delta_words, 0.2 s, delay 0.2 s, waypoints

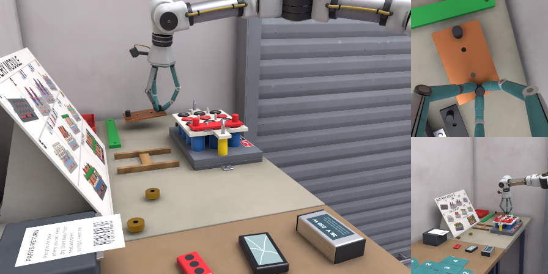R -149 259 1087, -11 97 20, 51 -12 85, 10, tips 0 -11 198, 10 5 199, -10 6 198. Base. Camera 320, 0 31 95, 100 1 0

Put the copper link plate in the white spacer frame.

R right 30 up 50 near 60 tipnear 1 ccw 45 tipleft 1 open 16t500523490i468483483m530483485 B500500500
